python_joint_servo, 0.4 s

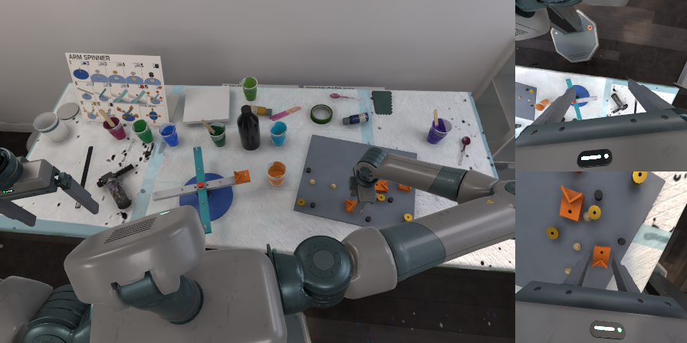R joints 83 88 -113 124 72 -66 -38, 369 -495 57, 0 0 -100, -98 19 0, 54. L joints 139 60 -91 137 -42 100 -99, 303 275 485, 0 0 -100, 0 100 0, 128. Torso joints 728. Base. Camera -55 -139 1098, 51 -3 -86, -18 -98 -7
right.servo_j([1.454, 1.528, -1.975, 2.163, 1.254, -1.149, -0.671])
right.gripper.move(0.054)
left.servo_j([2.433, 1.055, -1.587, 2.397, -0.735, 1.737, -1.729])
left.gripper.move(0.128)
torso.move(0.728)
base.move(0.000, 0.000, 0.000)

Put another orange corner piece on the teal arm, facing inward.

right.servo_j([1.452, 1.524, -1.974, 2.165, 1.252, -1.150, -0.664])
base.move(0.000, 0.000, 0.001)
